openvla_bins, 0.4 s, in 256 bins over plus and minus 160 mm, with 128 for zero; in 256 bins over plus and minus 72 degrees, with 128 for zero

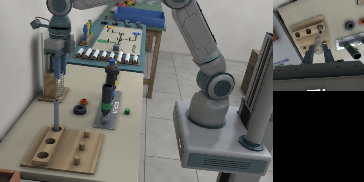R -250 -60 942, -11 89 43, 26 -39 88, 26. Camera 1469, 12 -89 -44

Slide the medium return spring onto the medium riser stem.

116 123 136 128 127 127 47
